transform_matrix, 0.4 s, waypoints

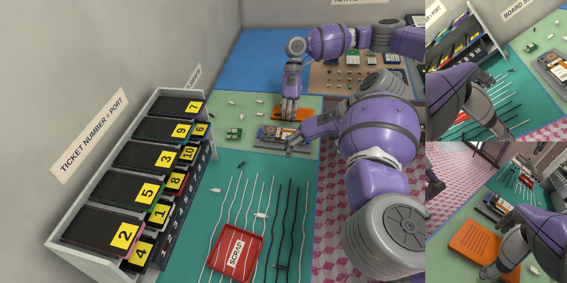R 504 -309 32, 0 0 -100, 5 100 0, 80, tips 16 -1 124, 21 94 126, 4 94 125, -13 94 122. L 445 9 171, 0 0 -100, -100 0 0, 96, tips 15 12 123, 21 -106 124, 4 -106 125, -13 -107 122. Base. Camera 500 504 719, 28 -64 -71, -96 -25 -15
right matrix: -0.999 0.054 -0.003 0.504 0.054 0.999 0.004 -0.309 0.003 0.004 -1.000 0.032; gripper: 0.080; thumb: 0.016 -0.001 0.124; index: 0.021 0.094 0.126; middle: 0.004 0.094 0.125; ring: -0.013 0.094 0.122
left matrix: 0.000 -1.000 0.000 0.445 -1.000 0.000 0.000 0.009 0.000 0.000 -1.000 0.171; gripper: 0.096; thumb: 0.015 0.012 0.123; index: 0.021 -0.106 0.124; middle: 0.004 -0.106 0.125; ring: -0.013 -0.107 0.122
base: 0.000 0.000 0.000

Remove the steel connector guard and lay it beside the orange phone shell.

right matrix: -0.999 0.054 -0.003 0.504 0.054 0.999 0.004 -0.309 0.003 0.004 -1.000 0.065; gripper: 0.087; thumb: 0.015 -0.004 0.124; index: 0.021 0.097 0.126; middle: 0.004 0.098 0.125; ring: -0.013 0.098 0.122
left matrix: 0.001 -1.000 0.000 0.445 -1.000 -0.001 0.000 0.009 0.000 0.000 -1.000 0.171
